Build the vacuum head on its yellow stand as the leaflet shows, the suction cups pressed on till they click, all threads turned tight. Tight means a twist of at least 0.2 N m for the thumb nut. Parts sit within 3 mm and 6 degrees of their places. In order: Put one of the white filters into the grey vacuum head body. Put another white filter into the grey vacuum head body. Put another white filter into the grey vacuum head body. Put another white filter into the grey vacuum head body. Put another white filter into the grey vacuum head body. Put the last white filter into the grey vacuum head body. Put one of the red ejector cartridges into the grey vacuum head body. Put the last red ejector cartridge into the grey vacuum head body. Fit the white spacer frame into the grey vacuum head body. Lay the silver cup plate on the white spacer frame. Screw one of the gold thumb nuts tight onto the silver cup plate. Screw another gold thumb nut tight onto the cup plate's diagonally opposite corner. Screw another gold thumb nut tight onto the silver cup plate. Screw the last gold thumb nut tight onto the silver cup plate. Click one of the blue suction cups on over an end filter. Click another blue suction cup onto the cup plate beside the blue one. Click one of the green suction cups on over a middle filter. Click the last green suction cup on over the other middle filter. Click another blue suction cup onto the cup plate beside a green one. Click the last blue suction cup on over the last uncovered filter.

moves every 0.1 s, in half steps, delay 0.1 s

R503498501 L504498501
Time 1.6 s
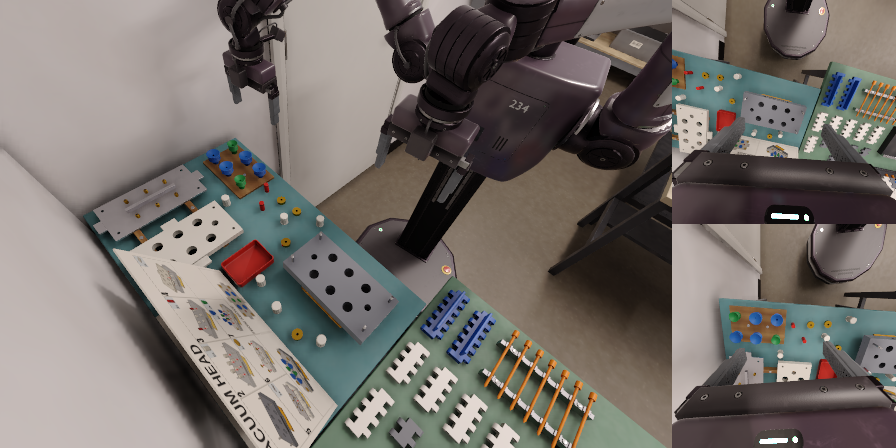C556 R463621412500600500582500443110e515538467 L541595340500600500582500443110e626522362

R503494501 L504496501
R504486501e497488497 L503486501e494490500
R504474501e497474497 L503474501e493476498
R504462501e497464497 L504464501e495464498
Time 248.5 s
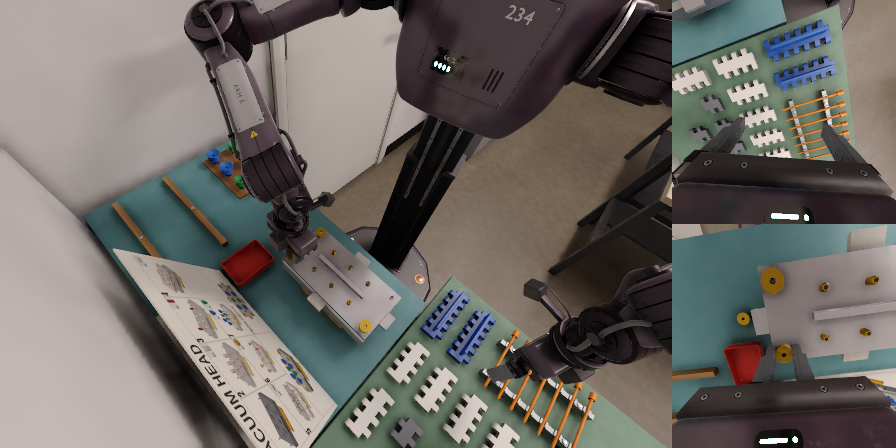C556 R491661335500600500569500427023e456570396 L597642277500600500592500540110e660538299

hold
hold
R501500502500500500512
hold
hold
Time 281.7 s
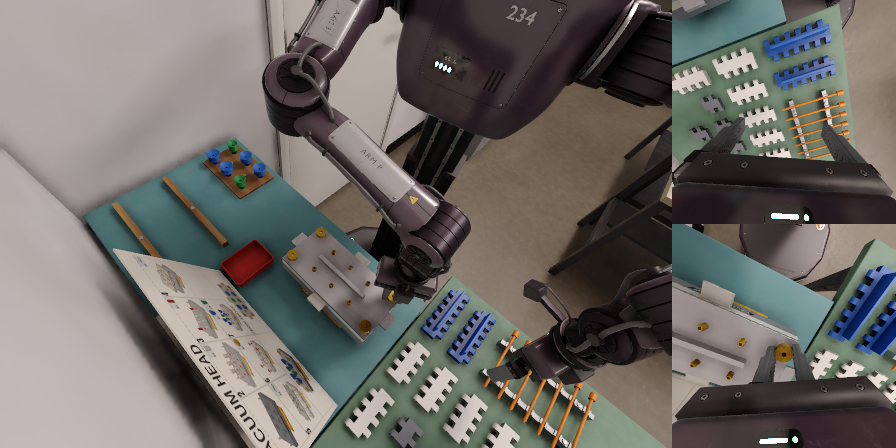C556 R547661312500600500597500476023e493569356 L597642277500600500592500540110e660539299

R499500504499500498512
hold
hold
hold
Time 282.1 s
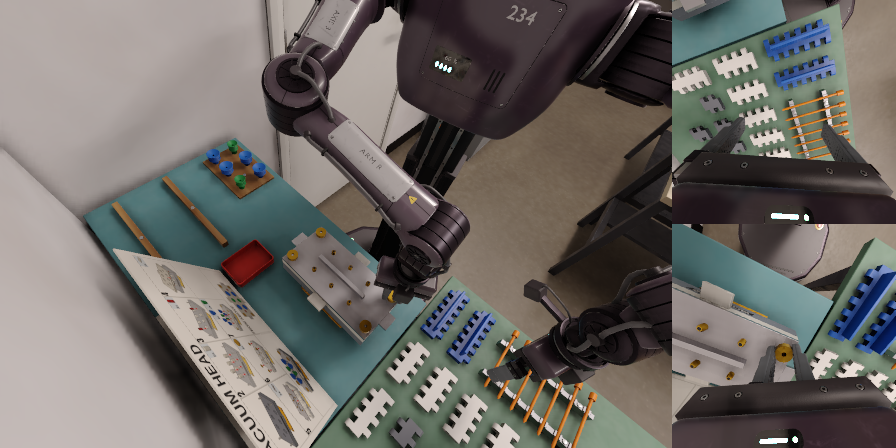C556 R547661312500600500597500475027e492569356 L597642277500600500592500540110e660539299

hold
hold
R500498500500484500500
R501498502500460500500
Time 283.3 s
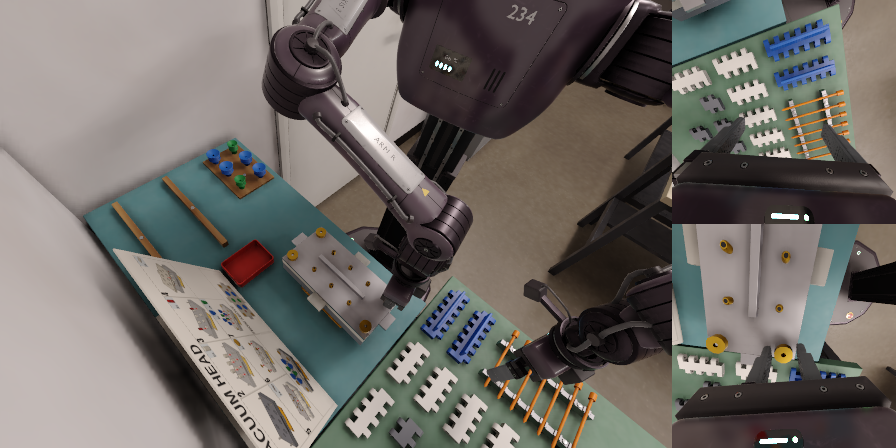C556 R547661312500600500542500591035e494558352 L597642277500600500592500540110e660538299

R501498502500394500500
R499498503498394501500
R499498503498394501500
R499498503500396500500e515480495 Le495498498
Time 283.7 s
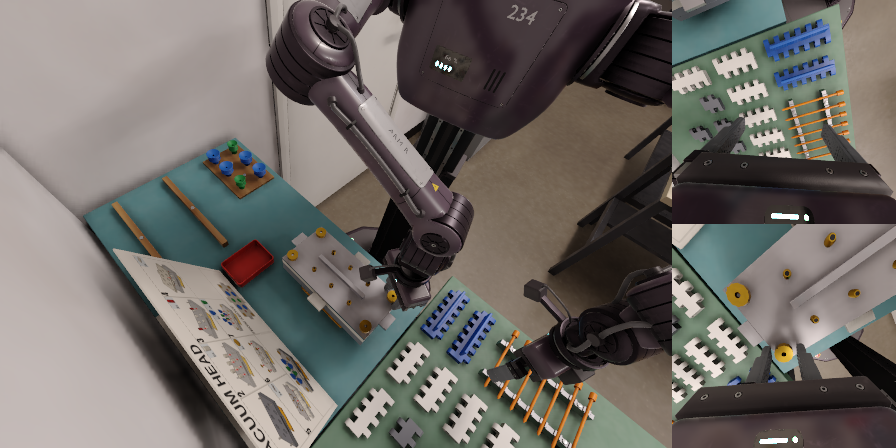C556 R548661312500600500463500593035e498550350 L597642277500600500592500540110e660539299

R499498504500396500500e508494497
R499498503500394500500e502500499 Le497502497
R499498503500394500500e504502499
R499498503500394500500e504502499
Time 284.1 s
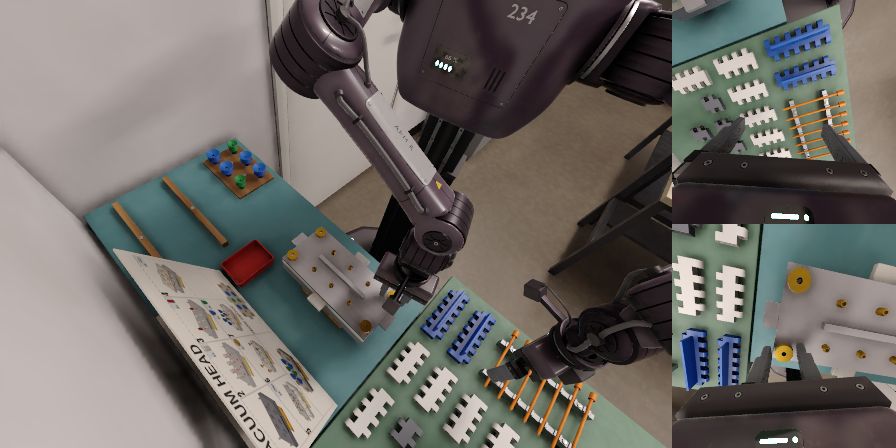C556 R547661312500600500407500538035e499547349 L597642277500600500592500540110e659538299

R501498502500394500500e500502500 Le494498496
R499500503500394500500e500502500 Le494500496
R499498504500394500500e502500499 Le497500497
R499496503499394498500e501498502
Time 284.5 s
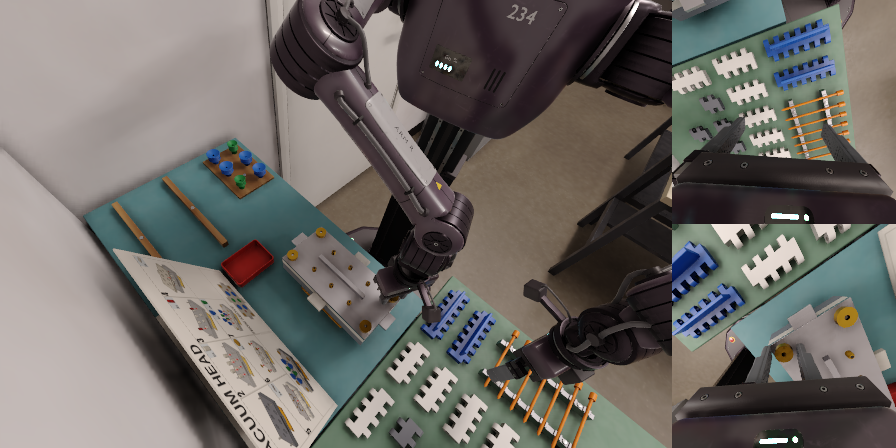C556 R547661312500600500409500459035e499547349 L597642277500600500592500540110e659538299

R501498502499394498500e500504500
R499500503498394501500e502504499
R499500504498394501500e504500499
R499498504500394500500e504500499
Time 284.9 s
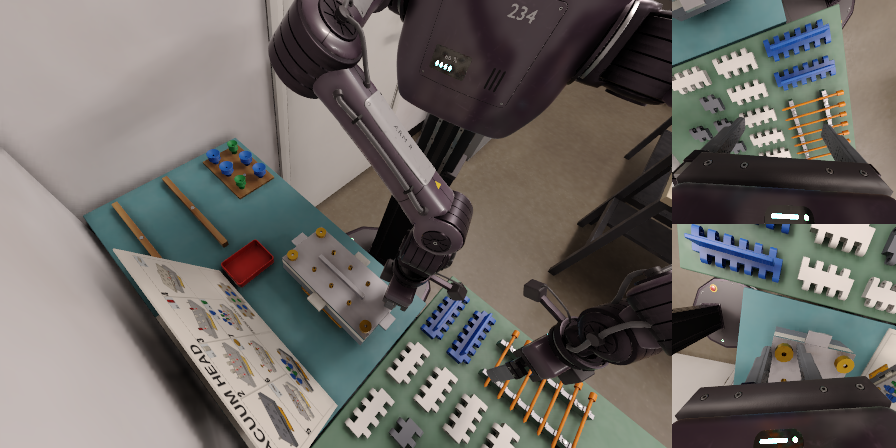C556 R547661312500600500467500406035e499547349 L597642277500600500592500540110e660539299

R499496503500394500500e502502499
R499498503500396500500e506498498
R499500503500418500500
R499500503500460500500
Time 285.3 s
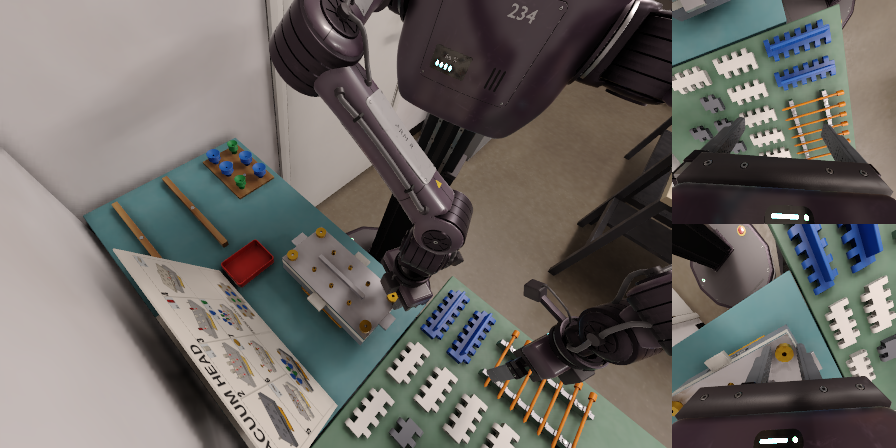C556 R547660312500600500548500412035e500546349 L597642277500600500592500540110e660539299

R501498502
hold
R499498503500502500482
hold
hold
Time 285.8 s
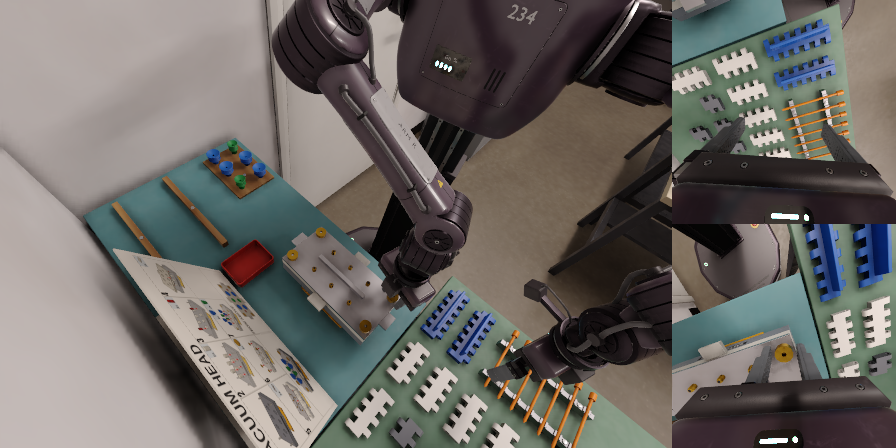C556 R547660312500600500551500414035e500545349 L597642277500600500592500540110e660539299

hold
hold
hold
R499498504500514500500
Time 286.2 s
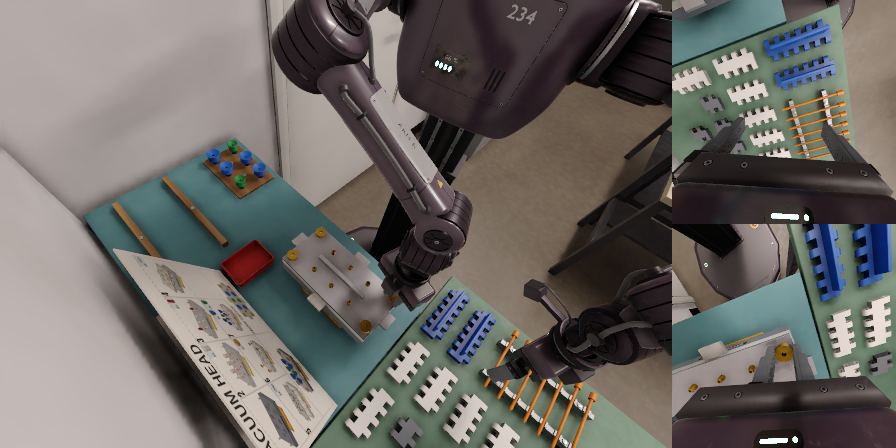C556 R547660312500600500551500414023e500545349 L597642277500600500592500540110e660539299

R499498504500540500492
R499498504500566500500
R499498504500588500500
R499498504500600500500
